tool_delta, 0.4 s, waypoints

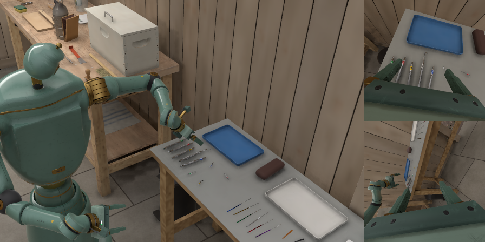R -200 1194 1081, 73 39 56, 2 81 -59, 74. L 77 1172 1568, 54 75 38, 57 0 -82, 110. Camera 1291, 1 57 82, 100 -2 0

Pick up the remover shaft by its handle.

R500500500 L475500530500499499435
